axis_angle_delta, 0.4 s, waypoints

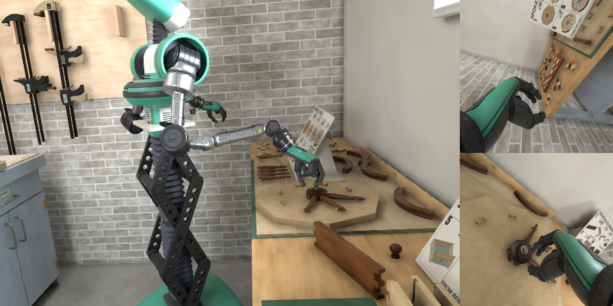R 298 -547 944, 0 -12 -99, 69 -72 8, 25, tips 15 27 125, 24 67 125, 6 67 125, -10 42 62, -22 39 57. L 397 360 1056, 48 32 -82, -80 55 -25, 26, tips 15 -26 124, 24 -67 126, 7 -68 125, -10 -41 66, -21 -39 59. Base. Camera -445 -1481 1344, 42 88 -23, 89 -45 -7

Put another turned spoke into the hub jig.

right position: 6.6 14.1 4.0; rotation: -0.63 -0.13 0.77 29.0; gripper: 2.6; thumb: 0.0 0.0 0.0; index: 0.0 0.0 0.0; middle: 0.0 -0.1 0.0; ring: 0.0 -0.1 0.3; little: 0.1 0.0 0.2
left position: 0.0 0.0 0.0; thumb: 0.0 0.0 0.0; index: 0.0 0.1 0.0; middle: 0.0 0.0 0.0; ring: 0.0 0.0 0.0; little: 0.0 0.0 0.0
base: 0.0 0.0 0.0
